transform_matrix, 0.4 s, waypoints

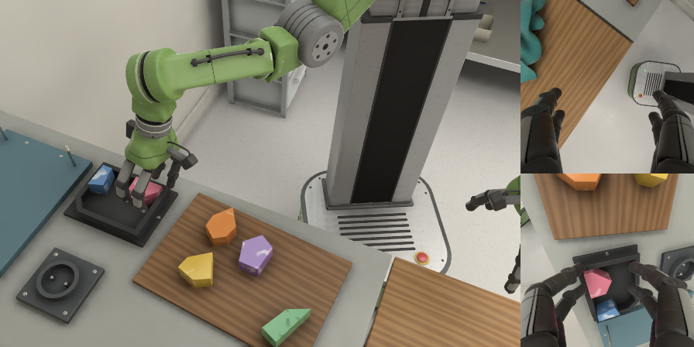R 332 -597 68, 13 -20 -97, 81 -55 22, 64, tips 18 -40 146, 18 40 147, -18 41 147, -18 -40 147. L 512 -16 127, 1 -16 -99, -99 -10 1, 126, tips 18 74 147, 18 -74 147, -18 -74 147, -18 74 147. Base. Camera 919 -422 852, -62 3 -79, 6 100 0
right matrix: 0.573 0.809 0.128 0.332 0.815 -0.545 -0.197 -0.597 -0.090 0.218 -0.972 0.068; gripper: 0.064; thumb: 0.018 -0.040 0.146; index: 0.018 0.040 0.147; middle: -0.018 0.041 0.147; ring: -0.018 -0.040 0.147
left matrix: 0.101 -0.995 0.006 0.512 -0.982 -0.101 -0.158 -0.016 0.158 0.010 -0.987 0.127; gripper: 0.126; thumb: 0.018 0.074 0.147; index: 0.018 -0.074 0.147; middle: -0.018 -0.074 0.147; ring: -0.018 0.074 0.147
base: 0.000 0.000 0.000

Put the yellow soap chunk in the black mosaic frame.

right matrix: 0.912 0.337 0.234 0.423 0.391 -0.887 -0.245 -0.540 0.125 0.315 -0.941 0.093; gripper: 0.068; thumb: 0.018 -0.042 0.146; index: 0.018 0.042 0.146; middle: -0.018 0.043 0.147; ring: -0.018 -0.043 0.147
left matrix: 0.101 -0.995 0.007 0.513 -0.982 -0.101 -0.160 -0.016 0.160 0.009 -0.987 0.127
